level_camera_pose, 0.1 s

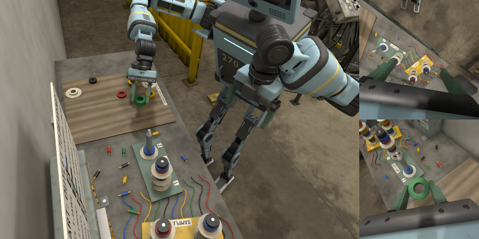R -98 743 775, -5 76 -65, -100 0 8, 49. L 231 494 494, 0 100 0, 69 0 -72, 110. Base. Camera 1755, 6 74 67, 100 -9 0
R475686444495576435400500508049 L558623373500600500569500428110 B500500500

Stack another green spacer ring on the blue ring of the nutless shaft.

R479684433485576437403500524039 L558624373500600500569500428110
